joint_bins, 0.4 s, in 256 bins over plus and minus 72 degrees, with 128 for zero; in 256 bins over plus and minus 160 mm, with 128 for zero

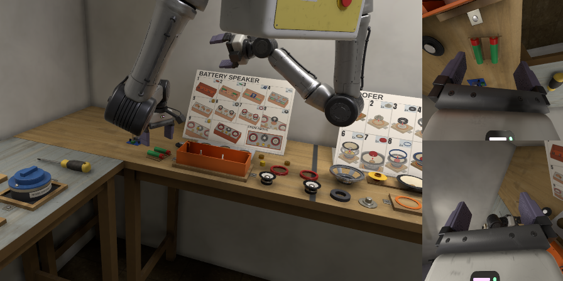R joints -9 11 -23 136 12 -45 -125, 410 -71 369, 83 52 -21, 12 -54 -83, 94. L joints 9 22 -36 96 23 -90 52, 389 174 77, 0 0 -100, -28 96 0, 94. Torso joints 565. Base. Camera -627 608 519, 78 -51 -37, -52 -85 7

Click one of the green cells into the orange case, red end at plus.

128 128 128 128 128 128 128 255 128 128 128 128 128 128 128 255 123 128 128 128
